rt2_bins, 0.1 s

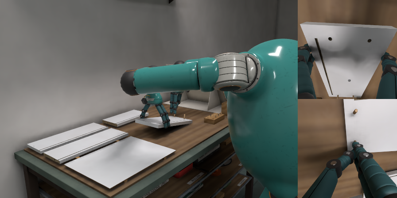R 579 -112 66, -3 19 -98, -10 98 19, 0, tips 0 17 143, 12 19 157, -12 20 158. L 503 127 68, -1 1 -100, 99 12 0, 126, tips 0 78 144, 12 -77 145, -12 -76 145. Base. Camera -387 979 480, 71 -66 -24, -68 -73 -3

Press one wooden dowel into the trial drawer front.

0 127 127 135 128 128 128 255 128 128 128 128 128 128 128 129 128 128 128 128 128 128 128 7 128 128 128 128 128 128 128 128 128 128 128 128
